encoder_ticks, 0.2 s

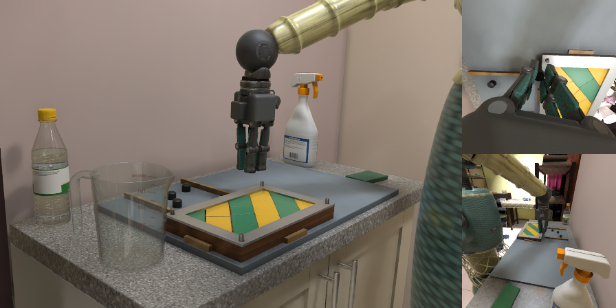R joints 134 16 59 112 -52 -64 -15, 590 83 97, 0 1 -100, -100 0 0, 15. Torso joints 477. Camera -199 655 339, 81 -54 -23, -54 -84 3
3575,2235,2724,3321,1452,1320,1872,15,477

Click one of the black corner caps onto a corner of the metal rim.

3581,2255,2715,3350,1447,1325,1875,7,477
